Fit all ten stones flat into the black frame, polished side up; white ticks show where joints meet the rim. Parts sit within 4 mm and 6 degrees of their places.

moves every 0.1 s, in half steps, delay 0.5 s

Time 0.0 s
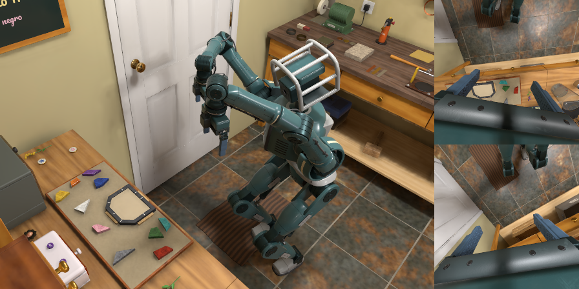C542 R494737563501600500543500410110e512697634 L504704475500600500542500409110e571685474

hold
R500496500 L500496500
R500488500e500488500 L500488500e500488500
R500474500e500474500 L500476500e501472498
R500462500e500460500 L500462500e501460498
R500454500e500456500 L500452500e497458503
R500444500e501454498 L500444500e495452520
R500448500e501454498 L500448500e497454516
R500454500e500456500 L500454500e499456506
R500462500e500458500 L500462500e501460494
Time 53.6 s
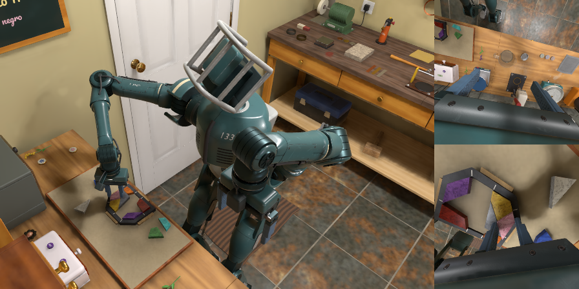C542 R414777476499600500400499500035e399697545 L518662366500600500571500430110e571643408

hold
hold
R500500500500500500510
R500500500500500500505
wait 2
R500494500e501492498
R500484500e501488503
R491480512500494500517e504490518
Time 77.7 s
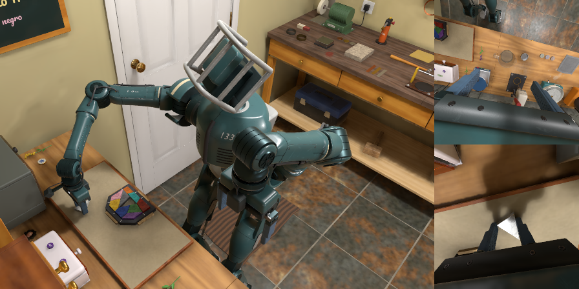C542 R384782463500600500428500570039e398699531 L518662366500600500571500430110e571643408

R506460502500496500500
R518452504500476500500
R530462505500450500500
R542476507500426500500
R550490508500410500500
R553498511500402500500e501492513
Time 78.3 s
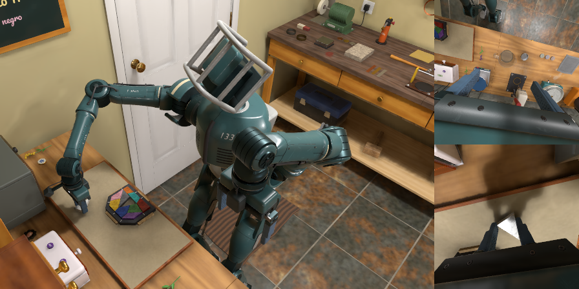C542 R384778463500600500428500569039e398697532 L518662366500600500571500430110e570643408

R554500509500400500500
R556500510502400501500
R556500510502398501500
R556500510500398500500
R556500510500400500500
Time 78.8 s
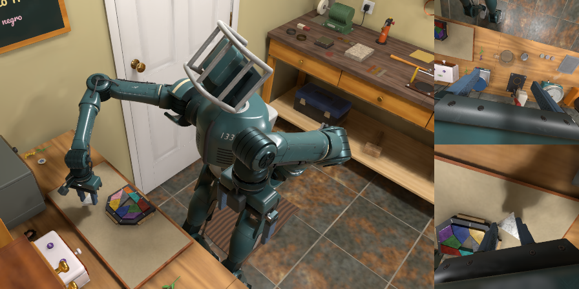C542 R395773465500600499401500510039e398694537 L518662366500600500571500430110e570643408

R556500510500400500500e501494496
R556500510502400501500
R554502509502398501500
R554504509503402499500
R548506509501414498500
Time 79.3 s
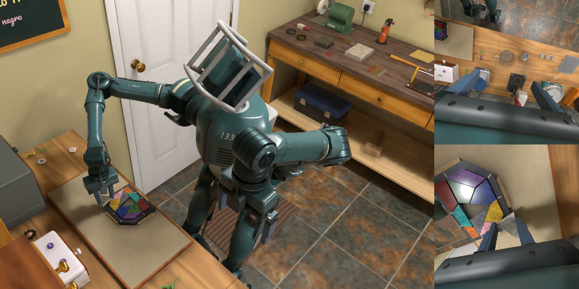C542 R408773467500600499424499435039e399694539 L518662366500600500571500430110e571643408

R538504506500430500500e500496489
R528502504500450500500
R516500502500470500500
R507502503501486498500
R502500501
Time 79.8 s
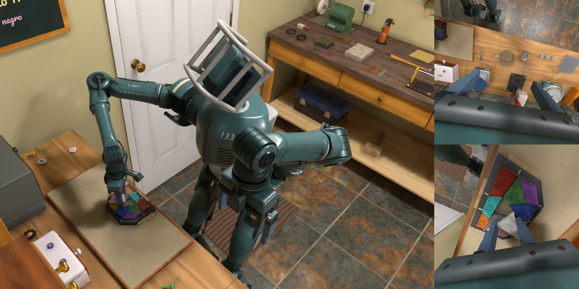C542 R422773470500600500502500400039e398694537 L519662366500600500571500430110e571643408

R500500500500500500500
hold
hold
hold
hold
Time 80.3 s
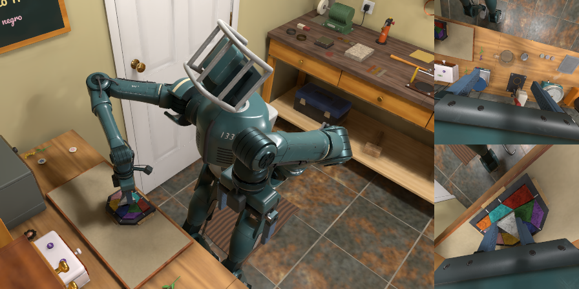C542 R427774471501600500534500406039e398694536 L518662366500600500571500430110e571642408

R500504500
R502510501
R502516501
R502516501
R500512500
R498508499
R498506499
hold
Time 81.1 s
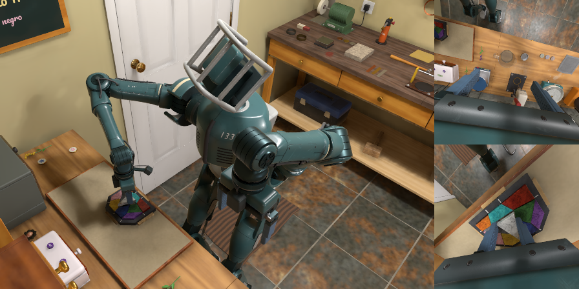C542 R428775471501600500534500406039e398694536 L519662366500600500571500430110e571642408

hold
hold
R500500500500500500510
R500500500500500500505
hold
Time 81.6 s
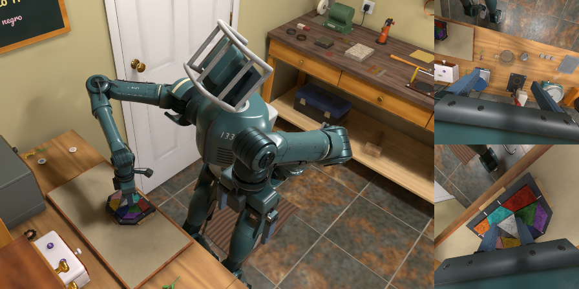C542 R428778471501600500534500406039e398696535 L519662366500600500571500430110e571642408

hold
R500494500
R500486500
R499472497500500500533
R494460493
